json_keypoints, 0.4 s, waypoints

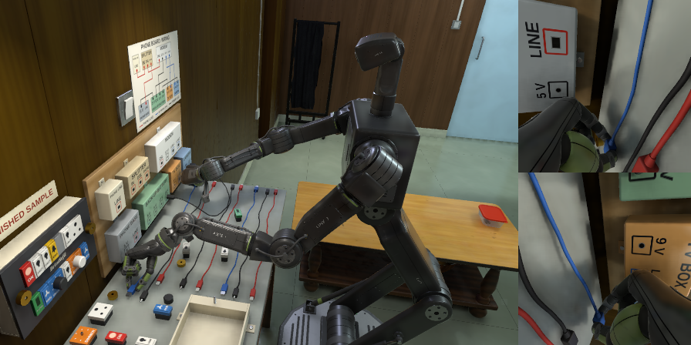R 658 -165 38, 4 -74 -67, 100 7 -1, 4, tips 15 33 124, 16 59 126, 7 45 62, -10 43 56, -22 42 51. L 657 383 14, 8 69 -72, -99 11 -1, 4, tips 15 -32 124, 16 -58 126, 6 -44 71, -10 -40 62, -21 -39 56. Base. Camera 215 1097 794, 13 -88 -46, -98 -17 5
{"right": {"points": [652.5, -76.7, 118.7, 645.7, -166.2, 38.1, 669.9, -164.6, 37.9], "thumb": [14.9, 32.9, 123.9], "index": [15.6, 59.0, 125.5], "middle": [6.7, 45.3, 62.4], "ring": [-10.2, 42.6, 56.0], "little": [-21.9, 41.7, 50.9]}, "left": {"points": [647.7, 301.0, 101.0, 645.5, 384.6, 14.1, 669.2, 382.0, 14.4], "thumb": [14.6, -32.2, 124.0], "index": [15.7, -58.4, 125.6], "middle": [6.2, -43.7, 70.6], "ring": [-9.7, -40.1, 62.3], "little": [-20.8, -39.4, 56.1]}, "base": [0.0, 0.0, 0.000]}

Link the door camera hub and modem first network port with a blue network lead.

{"right": {"points": [652.5, -76.8, 118.9, 647.8, -166.2, 38.3, 667.7, -164.9, 38.1], "thumb": [16.1, 46.7, 120.1], "index": [17.7, 45.3, 121.2], "middle": [6.7, 45.3, 62.3], "ring": [-10.5, 42.2, 55.8], "little": [-21.4, 41.2, 51.1]}, "left": {"points": [642.0, 297.7, 124.5, 641.7, 381.1, 37.6, 661.6, 379.0, 37.8], "thumb": [16.0, -47.0, 119.4], "index": [17.8, -45.2, 121.1], "middle": [6.3, -43.8, 66.2], "ring": [-9.7, -40.6, 58.0], "little": [-20.8, -39.7, 53.7]}}
